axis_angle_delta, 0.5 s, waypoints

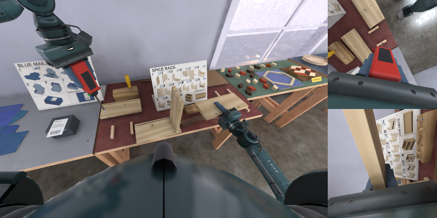R 509 -281 974, 94 34 0, 0 1 -100, 16. L 434 273 1183, -1 0 -100, -87 49 1, 42. Base. Head 0 49. Camera 108 1 1403, 66 0 -75, 0 -100 0

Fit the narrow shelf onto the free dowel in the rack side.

right position: 0.0 0.0 0.1; rotation: -0.56 -0.82 0.08 0.2; gripper: 0.0
left position: 0.0 -0.1 0.1; gripper: 3.2
base: -0.8 3.3 -1.2
head: 0.0 -0.1
